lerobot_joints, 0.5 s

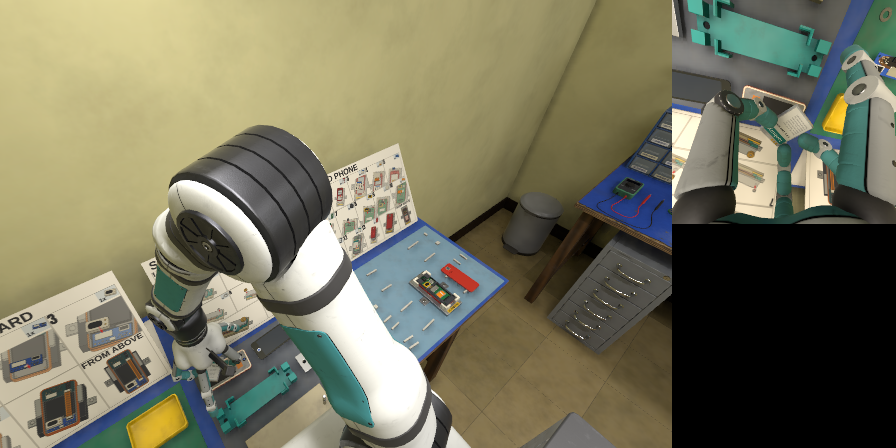R joints -25 21 128 -1 31 -27, 432 170 105, 0 0 -100, 61 79 0, 34, tips 0 -25 133, 93 -30 143, 15 20 133, -15 20 133, -93 -31 143. Torso joints 740. Base. Camera 8 139 849, 58 -43 -69, -60 -80 0
{"j1.pos": -24.7, "j2.pos": 20.8, "j3.pos": 127.6, "j4.pos": -0.6, "j5.pos": 31.4, "j6.pos": -27.2, "grip.pos": 22, "thumb_x.pos": 0.0, "thumb_y.pos": -25.4, "thumb_z.pos": 133.0, "index_x.pos": 93.0, "index_y.pos": -30.0, "index_z.pos": 142.9, "middle_x.pos": 14.6, "middle_y.pos": 20.4, "middle_z.pos": 132.6, "ring_x.pos": -14.5, "ring_y.pos": 20.4, "ring_z.pos": 132.9, "little_x.pos": -93.2, "little_y.pos": -30.8, "little_z.pos": 143.3, "t1.pos": 740.2, "forward.pos": 0.0, "left.pos": 0.0, "turn_left.pos": 0.0}

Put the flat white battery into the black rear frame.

{"j1.pos": -3.0, "j2.pos": 14.1, "j3.pos": 137.9, "j4.pos": -2.0, "j5.pos": 27.9, "j6.pos": -57.0, "grip.pos": 13, "thumb_x.pos": 0.0, "thumb_y.pos": -21.8, "thumb_z.pos": 130.4, "index_x.pos": 93.7, "index_y.pos": -29.8, "index_z.pos": 143.0, "middle_x.pos": 15.6, "middle_y.pos": 17.4, "middle_z.pos": 131.6, "ring_x.pos": -15.5, "ring_y.pos": 16.5, "ring_z.pos": 130.9, "little_x.pos": -93.1, "little_y.pos": -30.8, "little_z.pos": 143.4, "t1.pos": 740.2, "forward.pos": 0.0, "left.pos": 0.0, "turn_left.pos": 0.0}
